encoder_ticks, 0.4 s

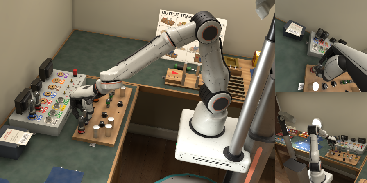R joints -24 13 114 -61 43 74, 622 160 105, 1 0 -100, 91 -40 1, 12, tips 21 42 176, 22 88 177, 9 62 104, -14 57 93, -30 56 83. Torso joints 515. Base. Camera 232 1339 1152, 10 -81 -58, -98 -19 9
1770,2197,3344,1357,2532,2891,12,21,42,176,22,88,177,9,62,104,-14,57,93,-30,56,83,515,0,0,2048

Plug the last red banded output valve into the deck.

1772,2185,3336,1374,2547,2860,0,27,85,158,29,48,159,9,61,96,-14,57,86,-29,57,78,516,0,0,2048
